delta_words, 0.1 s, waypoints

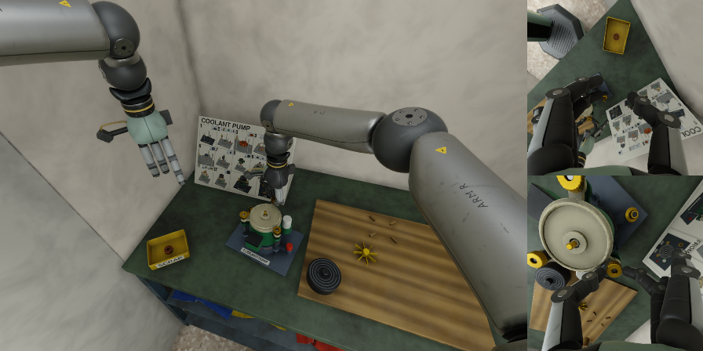R 37 601 494, -1 100 -1, -25 1 97, 23, tips 0 -22 144, 23 85 143, 0 18 146, -23 78 145. L -259 401 444, 0 100 0, -51 0 86, 35, tips 0 27 145, 23 -26 146, 0 -26 146, -23 -103 129. Base. Head -1 45. Camera 1626, 0 71 70, 100 0 0

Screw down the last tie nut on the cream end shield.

R up 8 tipaway 0 open 1t500499500i500500500m500499500r500500500 L left 1t500500500i500500500m500500500r500500500 B500500500
